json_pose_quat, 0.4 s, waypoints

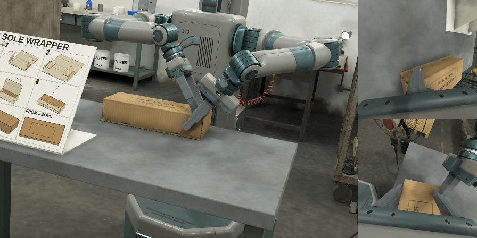R 584 232 900, 1 59 -81, 97 19 16, 103. L 682 245 860, 6 -57 -82, 20 -80 57, 0. Base. Camera 1965 804 1278, -87 -40 -27, -44 89 12
{"right": {"position": [0.584, 0.232, 0.900], "rotation": [0.184, -0.584, -0.750, -0.248], "gripper": 0.103}, "left": {"position": [0.682, 0.245, 0.860], "rotation": [0.302, 0.948, 0.102, -0.003], "gripper": 0.000}, "base": [0.000, 0.000, 0.000]}

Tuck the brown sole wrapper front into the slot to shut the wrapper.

{"right": {"position": [0.592, 0.232, 0.891], "rotation": [0.175, -0.587, -0.748, -0.255], "gripper": 0.100}, "left": {"position": [0.682, 0.243, 0.853], "rotation": [0.304, 0.948, 0.099, -0.015]}}
